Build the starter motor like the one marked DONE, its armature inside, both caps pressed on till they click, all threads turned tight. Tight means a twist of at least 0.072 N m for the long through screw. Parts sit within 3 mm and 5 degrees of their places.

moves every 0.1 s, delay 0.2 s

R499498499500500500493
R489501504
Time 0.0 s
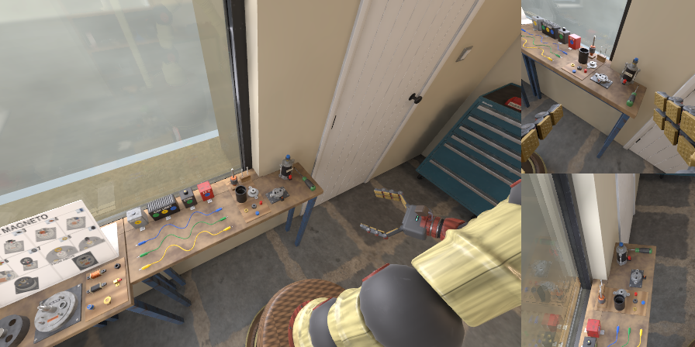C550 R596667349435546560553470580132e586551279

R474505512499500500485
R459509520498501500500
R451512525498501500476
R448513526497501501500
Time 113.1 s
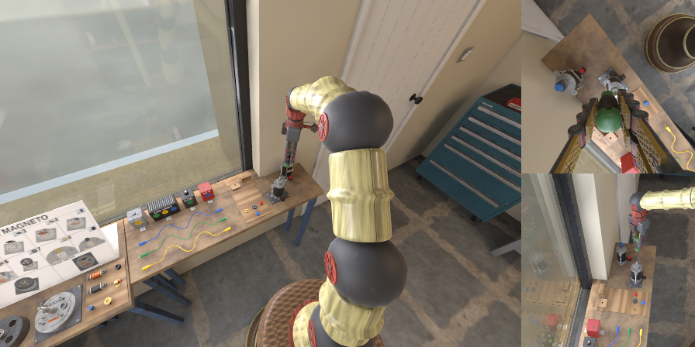C550 R530665416500600500505500400031e536554319

R500501499500482500500
R500504499500493500500
R500506499
R501506499500502500500
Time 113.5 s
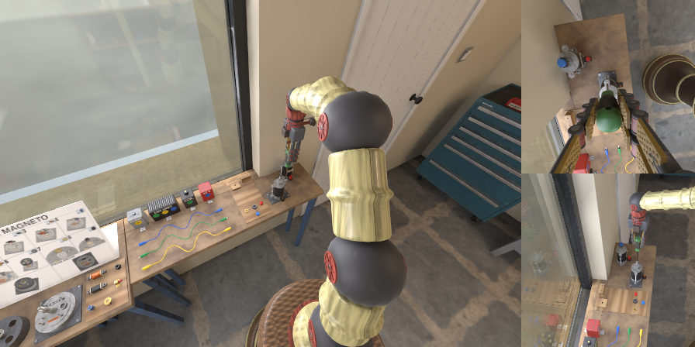C550 R531667416500600500536499407031e536555319

R500505498500513501500
R500505498500525501500
R499505498500541500500
R498505498500553500500
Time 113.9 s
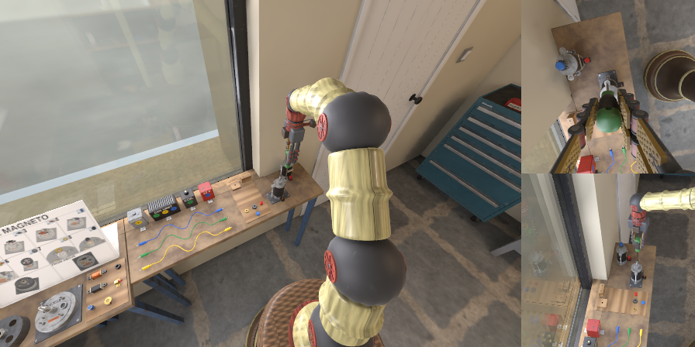C550 R531667416500600500520500402031e536555321

R498505498500559500500
R499505498500561500500
R499505498500561500500
R499505498500560500500
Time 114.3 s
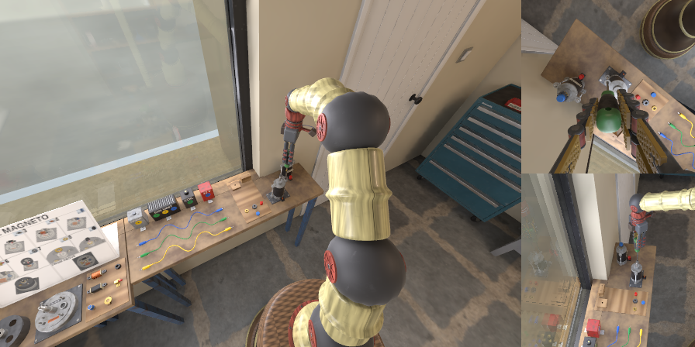C550 R530667416500600500442500418031e536555320

R499505498500560501500
R500505499500561501500
R500505499500561501500
R500505499500560501500
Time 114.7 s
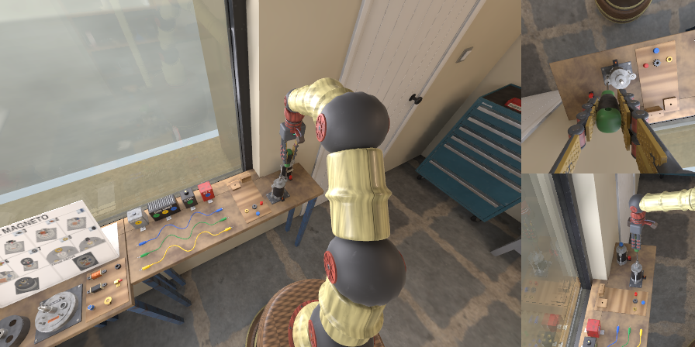C550 R529667417500600501400501492031e535555320

R499505499500560501500
R500505499500561501500
R500505499500561501500
R500505500501560501500
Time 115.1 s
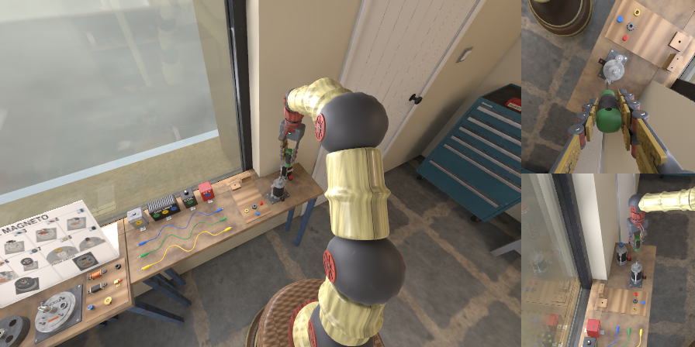C550 R529667417501600500430501571031e535555321

R501505499501560501500
R501505499501561501500
R501505499501561501500
R502505499501560501500
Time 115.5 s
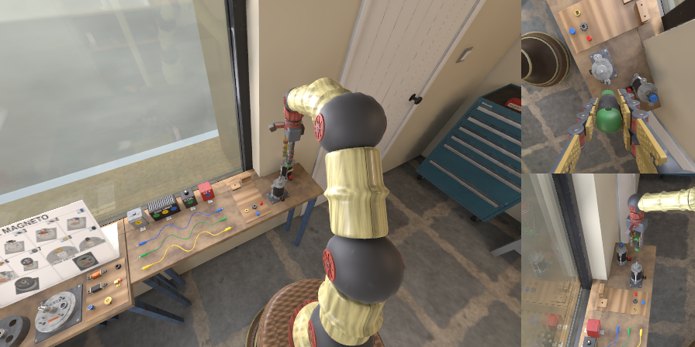C550 R530667418501600500509500600031e535556322

R502505498501560501500
R502505498501559500500
R502505497501549500500
R501505497501536500500
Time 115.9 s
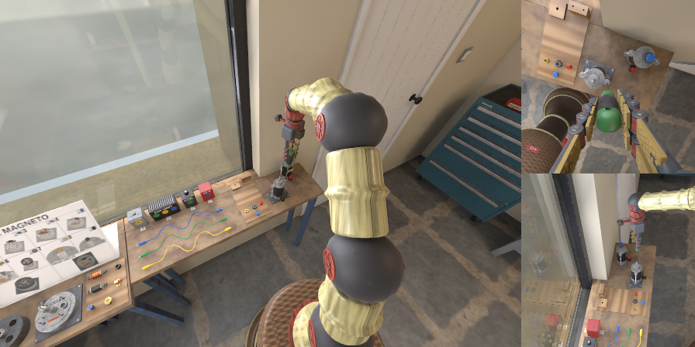C550 R530667418500600499581500558031e536556322

R501505498501520500500
hold
hold
Re499498508
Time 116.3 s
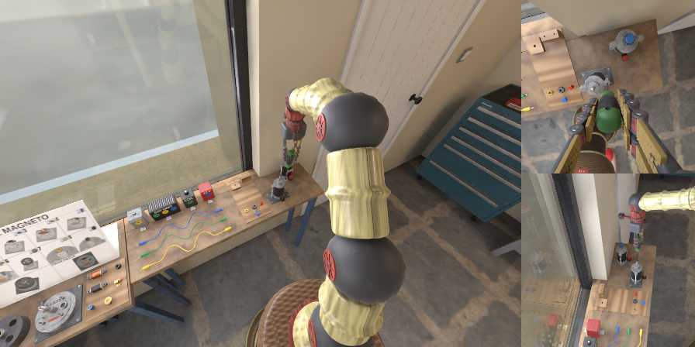C550 R530667418500600500596500528031e536556322

hold
hold
hold
R501499498
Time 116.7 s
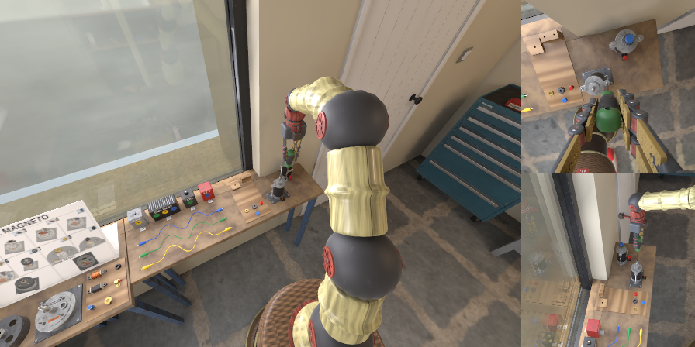C550 R530667418500600500596500528031e536555322

R501493498500499500500
R500492499500488500500
R500493499500475500500
R499497498500460500500
R498498499500448500500
